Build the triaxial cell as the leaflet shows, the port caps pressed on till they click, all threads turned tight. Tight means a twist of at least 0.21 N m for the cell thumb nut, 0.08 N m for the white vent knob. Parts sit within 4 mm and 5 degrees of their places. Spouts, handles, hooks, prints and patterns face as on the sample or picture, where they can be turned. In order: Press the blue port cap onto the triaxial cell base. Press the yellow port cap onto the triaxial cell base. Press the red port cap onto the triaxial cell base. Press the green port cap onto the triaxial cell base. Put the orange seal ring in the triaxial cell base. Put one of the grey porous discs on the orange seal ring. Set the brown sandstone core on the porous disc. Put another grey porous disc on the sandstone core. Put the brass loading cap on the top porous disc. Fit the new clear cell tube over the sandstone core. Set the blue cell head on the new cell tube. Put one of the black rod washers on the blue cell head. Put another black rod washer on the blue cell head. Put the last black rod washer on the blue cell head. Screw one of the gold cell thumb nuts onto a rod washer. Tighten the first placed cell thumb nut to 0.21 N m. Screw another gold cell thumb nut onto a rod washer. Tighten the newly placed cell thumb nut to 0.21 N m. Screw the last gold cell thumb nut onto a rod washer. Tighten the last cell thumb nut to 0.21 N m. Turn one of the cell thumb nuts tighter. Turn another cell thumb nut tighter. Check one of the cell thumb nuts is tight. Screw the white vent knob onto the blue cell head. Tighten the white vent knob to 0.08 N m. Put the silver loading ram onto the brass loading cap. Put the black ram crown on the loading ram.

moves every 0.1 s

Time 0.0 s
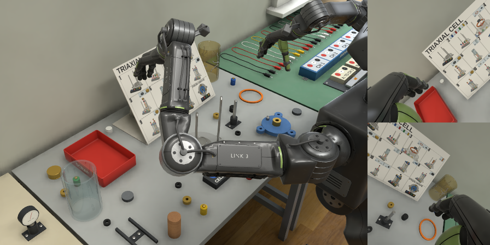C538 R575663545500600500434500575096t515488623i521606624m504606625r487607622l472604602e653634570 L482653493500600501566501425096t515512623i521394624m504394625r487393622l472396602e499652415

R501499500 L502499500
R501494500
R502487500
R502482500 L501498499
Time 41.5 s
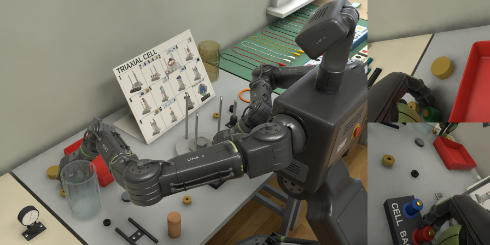C538 R532729490499600499400499502010t514533624i527561626m507557625r490543556l478542551e576693565 L413734473500600501599500515033t515477624i524429625m506429625r490460566l479461560e479671412

Rt502517494i496490497m499492496 Lt500495500i500504500m500504500
Rt499500500i499500500m499500500
R501495496t499498500i500502500m499502500 Lt500495500m500504500
Rt500496500i501504500m500504500 Lt500496500i500503500m500504500
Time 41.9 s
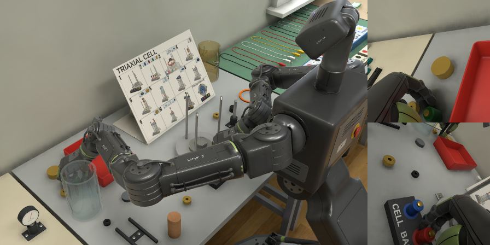C538 R532729489499600499400499502014t512531624i526562626m506559625r490543556l478542550e576693564 L413734472500600501599500515025t515473624i524433625m506433625r490460566l479461560e479671412

R502495498t501491499i500510499m500511499r500499502l500499501 Lt500496500i500503500m500504500
R502496499t503490500i498509500m501513499r500497503l500499503 Lt500496500i500503500m500504500
R501493500t502494501m501511500r500498506l501498506 Lt500496500i500503500m500504500
R501487501i498501500m501504501r500499504l501500504 Lt500496500i500503500m500505500
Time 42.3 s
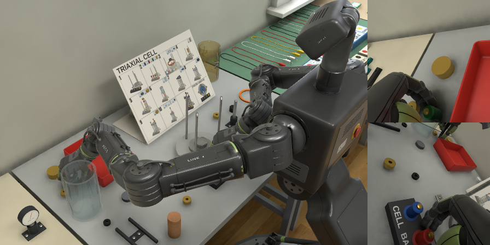C538 R532727489499600498400499502035t515522624i525571626m506572625r490540559l478540554e575692564 L413734472500600501599500515018t515469625i524436625m506437625r490460566l479461560e479671412

R501477501t500501501m500499501l501500502 Lt500501500i500504500m500499500
R501464501t500501500r500500502l500500502e488478499 Lt500496499i499500500m500501499
R501455501e484458503 Lt501491497i499501499m500503498r500500499l500499498
R501451501r500500502e484440503 Lt501488496i499502499m500505498r500500497l501500497
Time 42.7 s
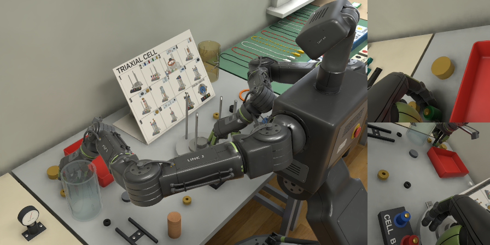C538 R532713489499600498400499502033t515522625i524571625m506571626r490540563l478540557e571681565 L413734472500600501599500515016t515468624i524436625m506437625r490460566l479461560e479671412

R500449501r500500502l500500502e490431506 L501497500t501492498m500504499l501500497
R501449501500501500500r500500502e497431504 L501495500r500500497l501500497e500500500
R504450505r500500502e506438505 L502490500t500494499i499504499r500500497e499495500
R508453512500501500500e515450509 L502485500l500500498e499492499
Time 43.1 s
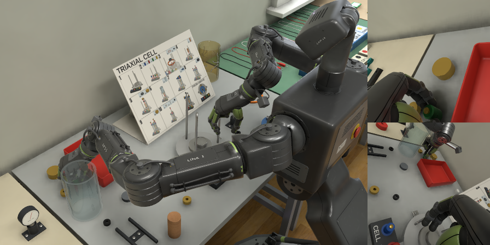C538 R533691490499600498400499502033t515523624i524571625m506571626r490540565l478540559e569652567 L413732472500600501599500515016t516467624i524436625m507437625r490460562l479461556e479670412

R513460521500502500500l501499501e523466516 L501474500t500493498r500500497l500500498
R518471530500503500500e534473523 L501460500
R522481536500503500500e541484528 L502450500r500499497l500499498
R523489540500503500500e544498529 L503446500
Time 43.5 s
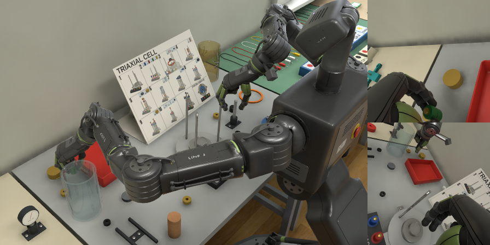C538 R539678502499600498400499505033t515523624i524571625m506571626r490540566l479539560e584640577 L413717472499600501599500515016t515467624i523436625m506438625r490460559l479461554e479665410

R522496543500504500500 L508447501500501500500
R521501545500504500500 L516449501r499499499l500499499
R519503546500504500500 L527456501500502500500
R517505547500504500500 L538466502499503500500t500492498i500504499l500499499
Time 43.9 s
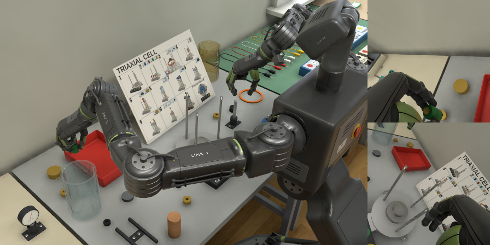C538 R547677522498600498401498511033t515523624i524571625m506571626r490540566l479539560e606646589 L420696473499600501599500513016t515467624i523436625m506438625r490459557l478459552e479659408

R516508547501503500500 L547476502499504500500t500491497m499505498r500499499l500499499
R516511547501503500500e556527509 L551483502500504500500t500490497i500505499e504493489
R517514546500504500500 L553487503500504499500r500499499e504492490
R519517544500504500500 L553488503500504499500m500506498r500499499
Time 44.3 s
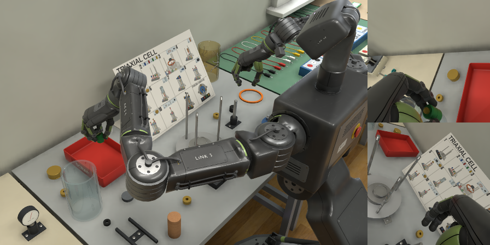C538 R554682544497600499401497517033t515523624i524571625m506571626r490540566l479539560e631657593 L441688474499600501600501507015t515467624i524436625m506438625r490458556l478458551e481656403

R520520542501504501500 L553488504500504499500
R520523539501504501500 L553489503500504499500
R519525536500504500500 L553489504500504499500
R516526535500504500500 L553490506500504499500e497488512
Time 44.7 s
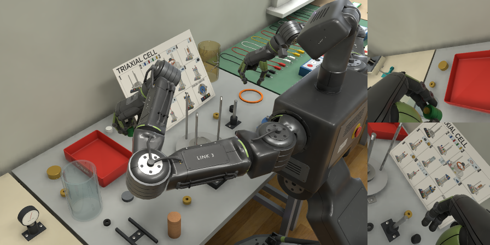C538 R561692562496600500403496523033t515523624i524571625m506571626r490540566l479539560e655663589 L464683476499600501600500501015t515467624i524437625m506438625r490457556l478458551e481654403

R513528535501504501500 L553491508499504499500e497477517
R511529535501504501500 L553492509499504499500e498470520
R510528536500504500500 L553493511500505499500e500466524
R509529537500504500500 L553495512500505499500e503461530
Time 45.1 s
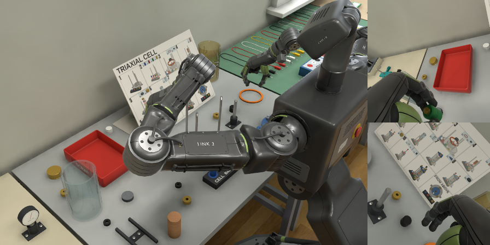C538 R566705578496600501404496529033t515523624i524571625m506571626r490540566l479539560e668664583 L487679481500600501600500495015t515467624i524437625m506438625r490457556l478458551e480642411

R508529538500504501500 L552496514500504499500e507454535
R507528539500504501500 L552497516499504499500e512451540
R507528538501504500500 L552498517499504499500e515457547
R507527536501503500500 L551499517500504499500e516467552
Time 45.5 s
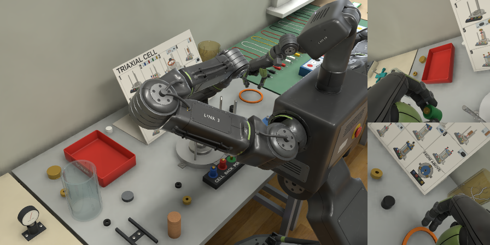C538 R569718596496600501406495535033t515523624i524571625m506571626r490540566l479539560e670665581 L509678488499600500599500489015t515467624i524437625m506438625r490457556l478458551e485623428

R505523528501502501500 L551500518500504499500e519473555
R502519514 L551502518500504498500e524476556
R500511504500501500500 L549509517500504498500e527482556
R500503500 L545520515501504499500i499506498e528491556
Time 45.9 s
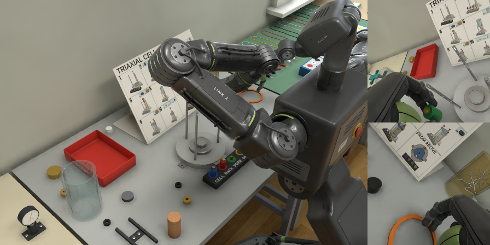C538 R570727605495600502407495537033t515523624i524571625m506571626r490540566l479539560e670666581 L531680496500600499599500483015t515467624i524437625m506438625r490457556l478458551e495612453

L534532512
R500498498501500500500 L521543507500501499500
L511549503500501499500
R499499499 L504552501
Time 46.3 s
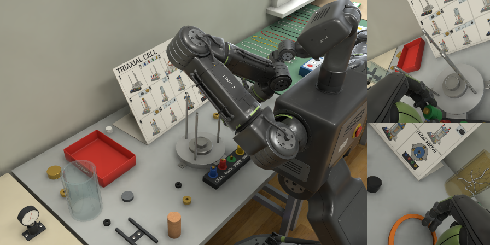C538 R571727604495600502407495537033t515523624i524571625m506571626r490540566l479539560e670666581 L541698500499600499598501481015t515467624i524437625m506438625r490457556l478458551e503617474

L500551500
L500549498
L500541497501500499500e497541522
L500528497e491542513
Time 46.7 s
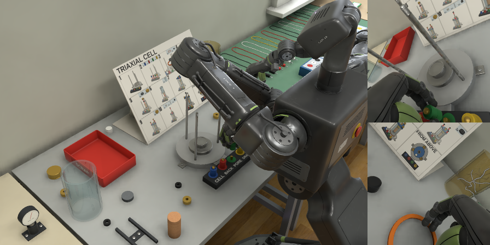C538 R570727605495600502407495537033t515523624i524571625m506571626r490540566l479539560e670666581 L541719500500600499598500481015t515467624i524437625m506438625r490457556l478458551e504632487

L500515498t500492498i499504499m500504498e493529506
L500505499t499494498i499503499e497512502
hold
Lt500493498m500503499
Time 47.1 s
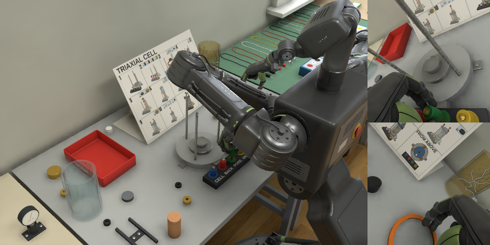C538 R570727605495600502407495537033t515523624i524571625m506571626r490540566l479539560e670666581 L541723500500600500598500481015t514468624i524437625m506438625r490457556l478458551e502640488

hold
hold
hold
R499498498 L499500497
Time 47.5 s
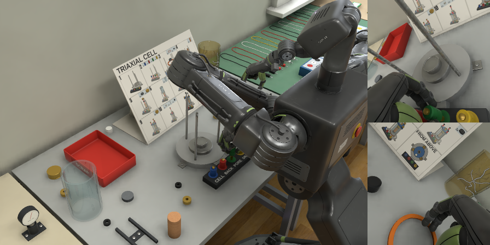C538 R570727605495600502407495537033t515523624i524571625m506571626r490540566l479539560e670666581 L541723500500600500598500481015t514468624i524437625m506438625r490457556l478458551e502640488

R499498497 L498500497
L499500498
hold
R500499499
hold
Rt500496501i500507500m500502500r500500501
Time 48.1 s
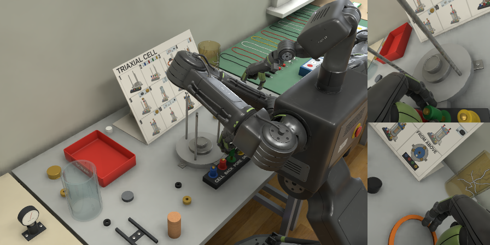C538 R570727604495600502407495537033t515523624i524571625m506571626r490540566l479539560e669666581 L540724500500600500598500481015t514468624i524437625m506438625r490457556l478458551e502640488

Rt500479501i500525498m500516500r499500510l500499503
Rt500459495i498541492m499533496r497516536l499503523
Rt498452486i497547485m498547488r495555547l495532544
Rt499464484m498541485r496587527l491574530
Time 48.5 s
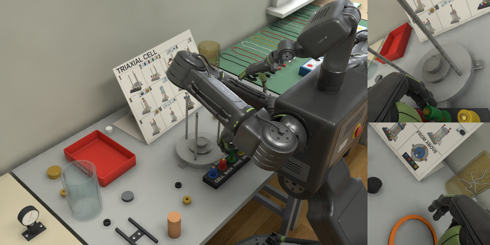C538 R570727604495600502407495537096t514485622i523611619m506603622r488555603l478542585e669666581 L540724500500600500598500481015t514468624i524437625m506438625r490457556l478458551e502640488

Rt500479485i498519488r499572504l489579503
Rt502491492m499513492r502534492l494555480
Rt501496496r502513493l499521484
Rt501501501i500496503m500496503r501500502l503500500 Lt502492498i499504499m500504498
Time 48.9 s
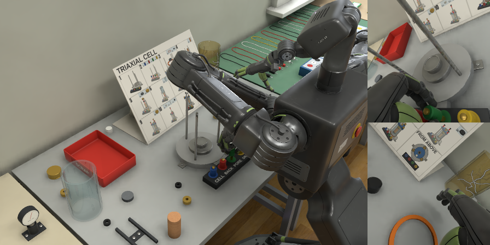C538 R570727604495600502407495537096t515464607i521629607m504630609r487626607l469623586e669666581 L540724500500600500598500481015t514468624i524437625m506438625r490457556l478458551e502640488

R500501500t500510509i500488510m500488510r500491508l503490509 L501502499t502488497i499505499m500506498
R499503501t500512509m500488509r500488509l502491509 L501506499e499513503
R499505501t500512508i500489509m500488509r500488508l501491508 L501509499i499506498e497519503
R499506501i500494504m500494504r500496503l501496504 L501511499e497520503
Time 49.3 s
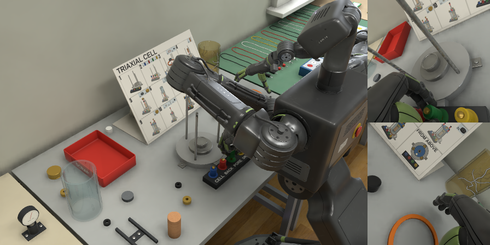C538 R570729605495600502407495537096t515475616i521618617m504617619r487616616l471613596e669667582 L541726500500600499598500481015t515467624i524437625m506438625r490457556l478458551e501645489

R500512500t500504502i500494504m500495503r500496503l501496503 L500512499e497519502
R500519499500500501500t500503502 L500511499e499517502
R500518499t500501501 L500510499e501514502
R500513499t500500499i500495502m500497501 L500512499t501487496m500506498
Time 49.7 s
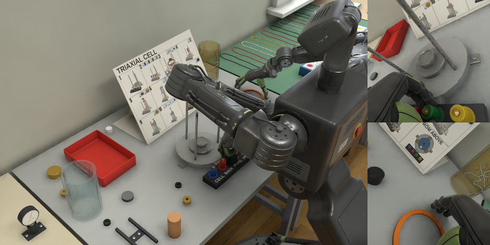C538 R570736605494600502407494537096t515480619i521612621m504612622r487612619l473607600e668669582 L541731500499600500598501481014t515467624i523438625m506439625r490457556l478458551e500651489

R500506499t500498499i500499500m500499500 L500510499t501485495i499507498m500506497
Rt500503501 Lt502482494m500507497
R500504499t500503501i501500500 L500504499
Rt500510503i500496501m500497501 L500500499
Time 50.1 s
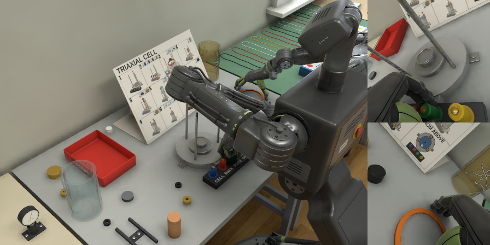C538 R569737605494600502407494537096t515479618i521610621m504612622r487612619l473607600e667669582 L541731500499600500598501481014t515466624i524437625m506439624r490457556l478458551e500652489

Rt500516504i500492502m500495501 L500497499
Rt500515504i500494502m500495502 L500494499
L499494500t501488497i499506499m500506498
Rt500512504i500500501m500497501 Lt501489497
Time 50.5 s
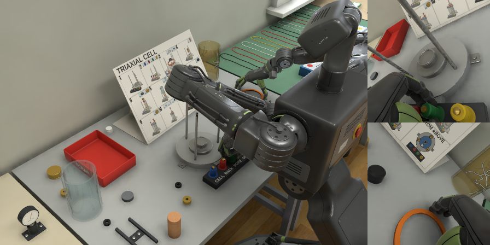C538 R570736605495600502407495537096t515486621i521604623m504610622r487612619l473608600e667669582 L541729500499600500598500481014t515466624i524436625m506438625r490457556l478458551e500651489

Rt500507502i500502499m500499500
Rt501500500i500505498m500501500
Rt501497499i500506498m500502500
hold
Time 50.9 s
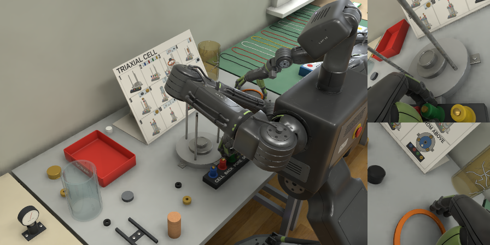C538 R569736605495600502407495537096t515485621i521608622m504610622r487612619l473608600e667669583 L541729500500600500598500481014t515466624i524437625m506438625r490457556l478458551e500651489

Rt500498500
hold
L500499500
hold
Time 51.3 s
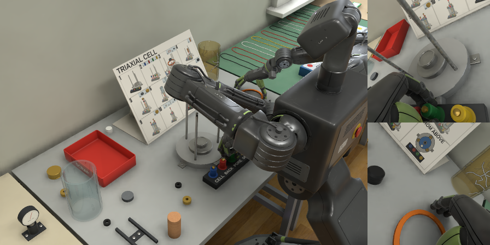C538 R569736605495600502407494537096t515483621i521611622m504611622r487612619l473608600e667669583 L541729500500600499598500481014t515467624i524437625m506438625r490457556l478458551e500651489

hold
L499496500
L499493499t502482494i498509497m500509497
L499497499t503476491i498512496m499511495
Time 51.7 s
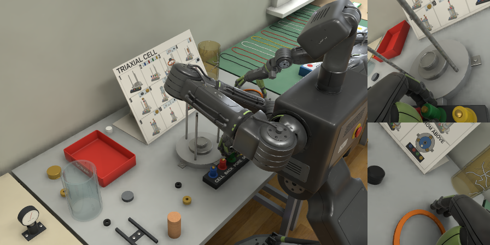C538 R569736605495600502407494537096t515483621i521611622m504611622r487612619l473608600e667669583 L541728500499600500598500481014t515466624i524437625m506439625r490457556l478458551e499650488

L499505499t503476490m499512495
L500510499t503475490i498513496m499513495
L500513499t503474489i498514495m500513495
L499514500t503475490
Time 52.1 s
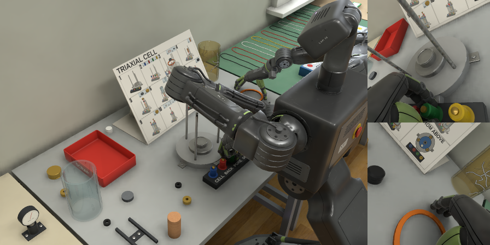C538 R569736605495600502407494537096t514483621i521611622m504611622r487612619l473608600e667669583 L541731500499600500598501480012t515466624i524438625m505440625r490457556l478458551e500652489

L499513500t503473489i498513496
L499518500t504470487i497514495m500514493
L499522500t504467484i497516494m500516492e500522502
R498501501500500500500 L498500501500500500500t505466484i497517494e499501500
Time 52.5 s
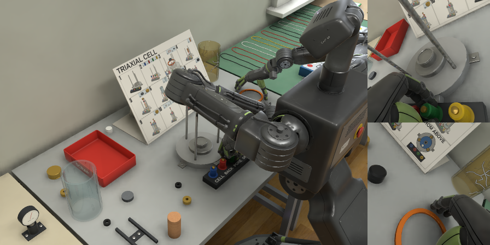C538 R570736605495600502407495537096t514483621i521611622m504612622r487612619l473608600e667669583 L541731499499600501598501481012t515466624i525438625m506439625r490457556l478458551e499654488

Le502495502
Lt504465483
hold
hold
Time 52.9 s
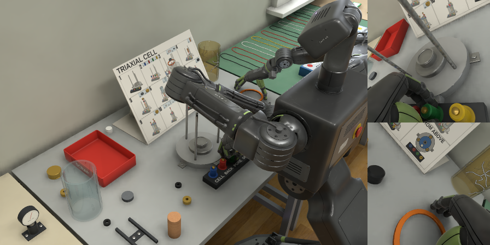C538 R569736605495600502407494537096t515483620i521611622m504612622r487612619l473608600e667669583 L541731500499600500598501480012t515467624i525439625m506440625r490457556l478458551e500653489

R500503500
R500506500
R500506499
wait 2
Rt502514504i500492502m500492501
